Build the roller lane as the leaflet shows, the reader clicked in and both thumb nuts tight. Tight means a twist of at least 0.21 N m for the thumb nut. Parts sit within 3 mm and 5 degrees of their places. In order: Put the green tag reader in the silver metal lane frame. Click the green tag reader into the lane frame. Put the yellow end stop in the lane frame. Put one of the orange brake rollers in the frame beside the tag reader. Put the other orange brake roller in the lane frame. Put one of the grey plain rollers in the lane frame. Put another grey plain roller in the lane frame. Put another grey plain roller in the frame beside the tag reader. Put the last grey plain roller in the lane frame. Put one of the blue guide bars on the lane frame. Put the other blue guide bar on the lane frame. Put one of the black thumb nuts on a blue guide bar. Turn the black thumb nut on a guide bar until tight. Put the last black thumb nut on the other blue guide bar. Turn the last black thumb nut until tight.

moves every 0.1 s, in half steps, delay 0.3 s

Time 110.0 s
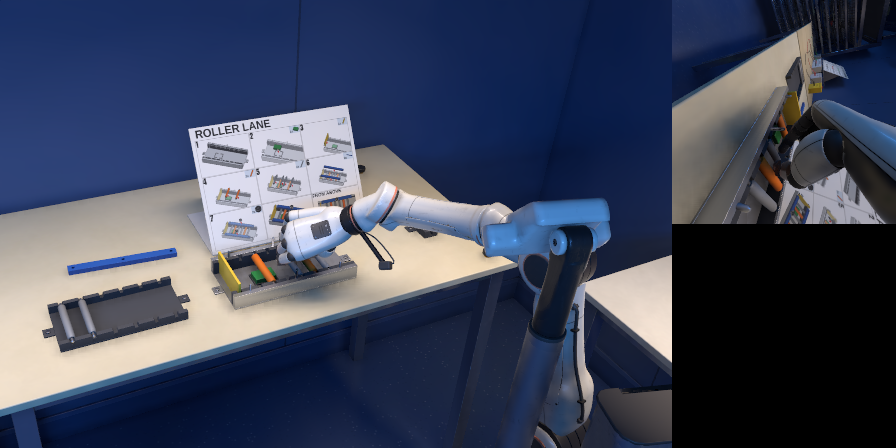C533 R492752595467575558411496454005t519549676i522585678m510563590r486561580l468559573e606676501

R504492498
R504490498
R502484499
R502458499
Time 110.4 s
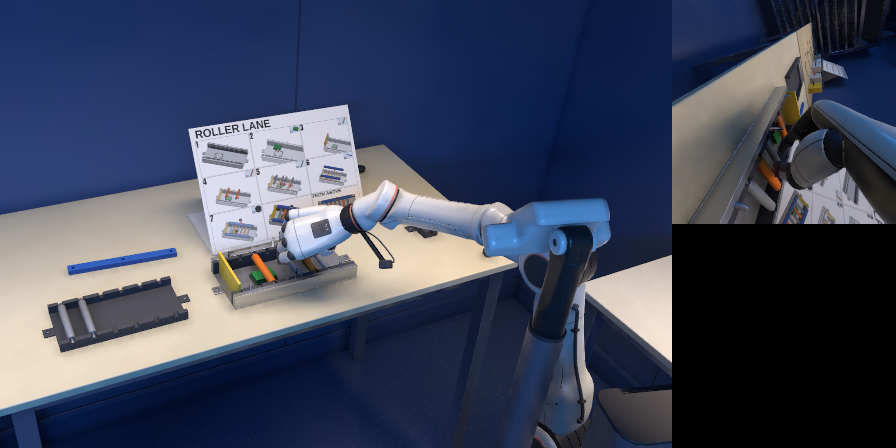C533 R492751595467575558411496455007t519546676i522585678m510563590r486561580l468559573e606676501

R499438492t500501500m500500502r500499502l501499502
R486434473496500502500t500503499i500501500m500500503r500496504l500500504
R471446450494500501500t501503499m499499510r500496506l501499505
R459470428494498501500i500501500m499500507r500498508l502496505
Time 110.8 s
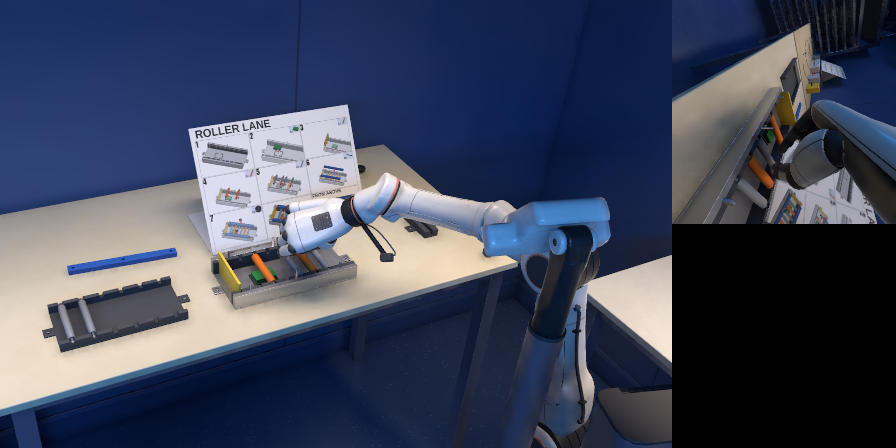C533 R493747595467575558411496455011t520542678i522585678m510563590r486561580l468559573e607676500

R453488416492498501500t501501500m499501506l502497505
R453496414492498501500m500500503r500500503l500500504
R453496414491498504500m500500503r500500503l500500504
R453498416491498504500m500500503r500500503
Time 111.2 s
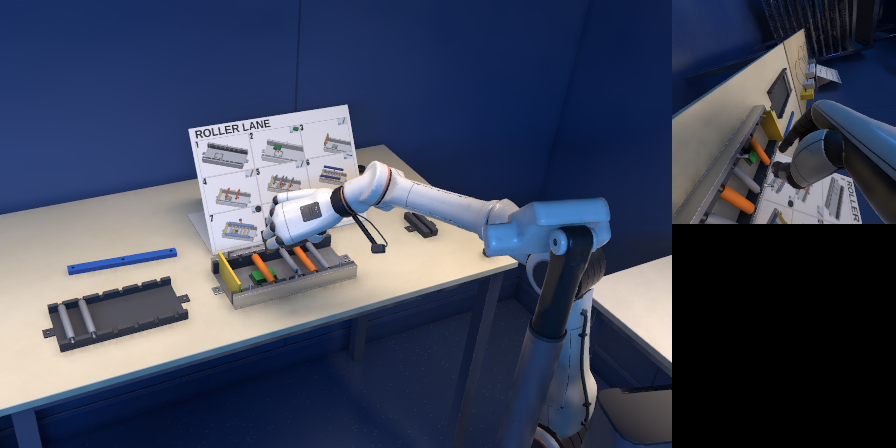C533 R485736583466577554411493454008t521545677i522587678m509563599r486557588l470556579e608675496

R452498412491496504500m500500503
R453496414490496502500r499500502l500500501
R452496412490498502500m500499502
R452496412491498504500
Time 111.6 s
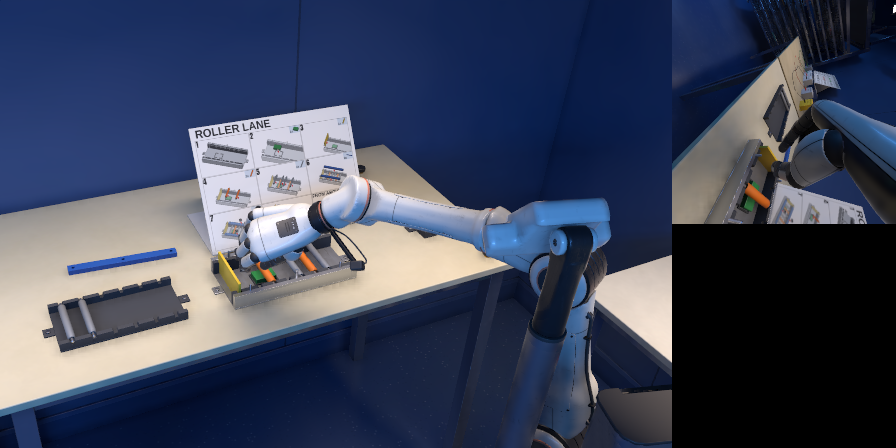C533 R474736564465580549412489454008t521546677i522587678m509563603r486557592l470556584e608675493

R454498417491496504500
R456498421491496504500
R462498434493498503500
R478496461
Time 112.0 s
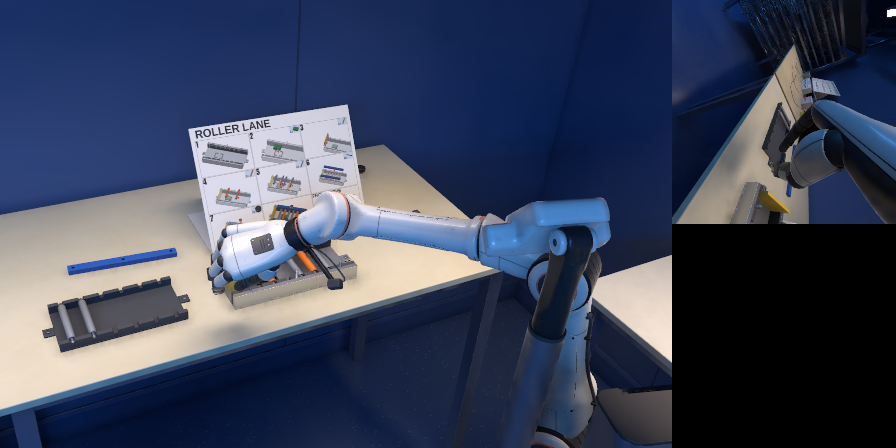C533 R462736544463583542413485454008t521546677i522587678m509562605r486557594l469556584e606675491

hold
hold
hold
hold
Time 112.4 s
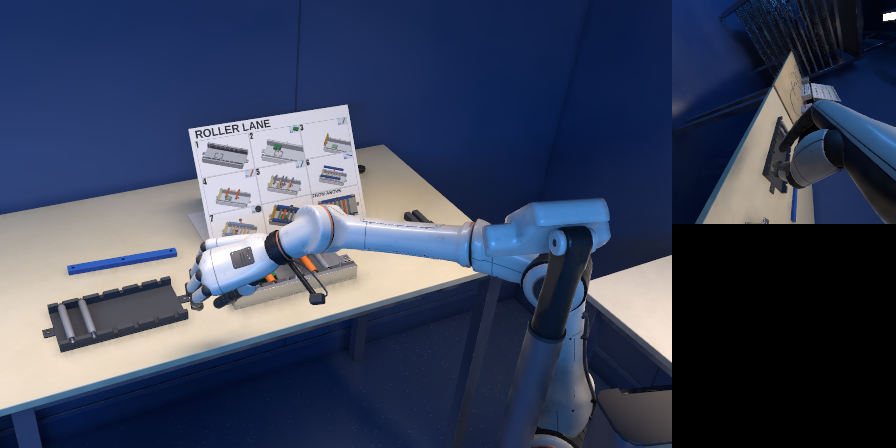C533 R455736532462584539413482454008t521546677i522587678m509562605r486557594l469556584e603676490

hold
R503500501
hold
hold
hold
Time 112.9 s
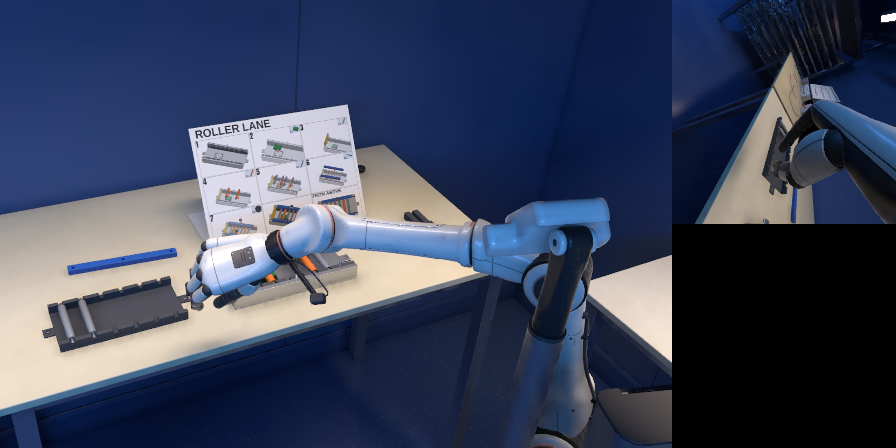C533 R455736533461584539414482453008t521546677i522587678m509562605r486557594l469556584e603676490

B501503500
B504512500
B508524500
B512536500
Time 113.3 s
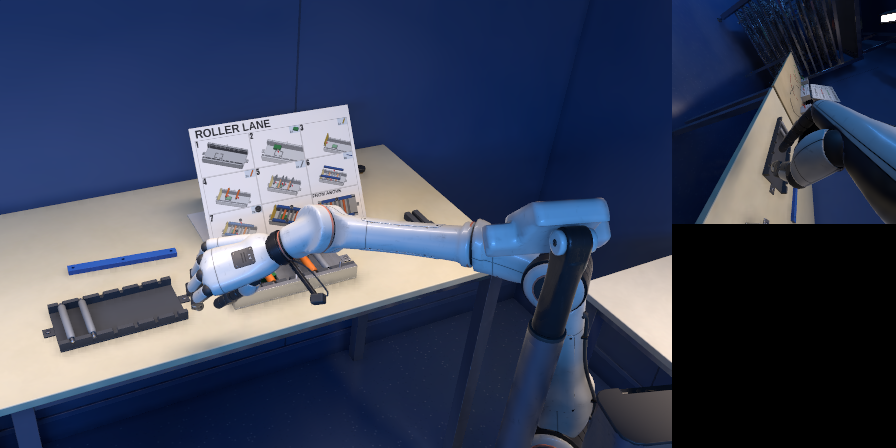C533 R456736533461584539414482453008t521546677i522587678m509562605r486557594l469556584e603676490

R498502501499500498500 B515546500
B517552500
B519557500
B520560500
